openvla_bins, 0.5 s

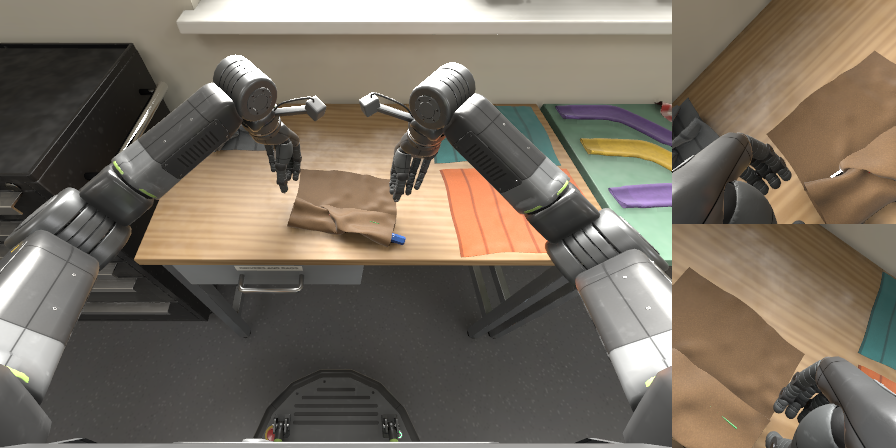R 125 -66 615, -12 87 48, 11 -47 88, 20, tips 15 30 123, 21 64 125, 4 67 125, -12 67 122, -27 69 109. L -100 -93 630, -1 83 56, -19 55 -81, 41, tips 15 -19 124, 21 -75 126, 4 -75 125, -12 -74 122, -27 -72 109. Base. Head 0 52. Camera 1339, 0 -56 -83

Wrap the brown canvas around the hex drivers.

127 132 133 120 131 129 63 128 126 129 128 129 128 128 128 128 128 128 128 128 128 128 132 131 133 141 139 145 66 128 124 128 128 131 128 128 130 128 128 130 128 128 129 128 128 128 128 128 128
